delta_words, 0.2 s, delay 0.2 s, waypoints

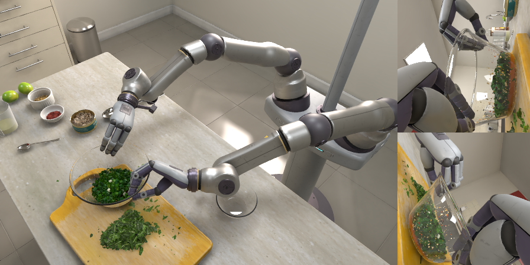R -264 732 634, -45 68 -58, 22 -54 -81, 0, tips 16 39 137, 23 54 136, 5 55 137, -12 57 134. L -177 737 490, -81 36 -46, 59 55 -60, 0, tips 16 -40 136, 23 -55 137, 6 -56 136, -12 -56 134. Camera 831, 0 72 70, 100 0 0

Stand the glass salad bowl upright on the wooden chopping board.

R right 1 down 2 near 2 cw 1 open 25t501486500i502517501m500517500r499512499 L left 1 down 1 away 2 cw 1 open 26t501514500i501483500m500483501r498481500
